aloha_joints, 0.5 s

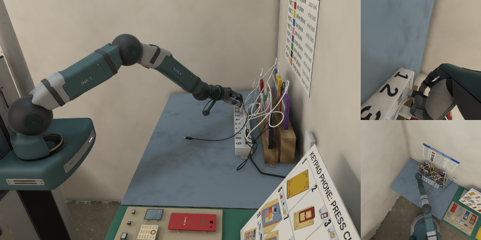R joints -42 64 71 -23 -69, 675 517 60, 86 2 -50, 0 100 4, 4, tips 19 33 107, 19 58 108, 6 45 63. Torso joints 624. Base. Camera 611 -655 606, -17 87 -46, 99 13 -11
[-0.731, 1.120, 1.245, -0.403, -1.202, 0.04, 0.019, 0.033, 0.107, 0.019, 0.058, 0.108, 0.006, 0.045, 0.063, 0.624, 0.000, 0.000, 0.000]

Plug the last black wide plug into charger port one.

[-0.731, 1.134, 1.234, -0.406, -1.202, 0.00, 0.020, 0.053, 0.095, 0.022, 0.039, 0.095, 0.006, 0.045, 0.062, 0.623, 0.000, 0.000, 0.000]
